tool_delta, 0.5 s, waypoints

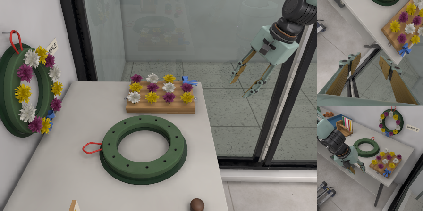R 327 553 858, -32 93 18, -55 -34 76, 69. Base. Camera 655, 0 61 80, 100 1 0

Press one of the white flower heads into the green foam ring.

R555542510501497433500 B500500500
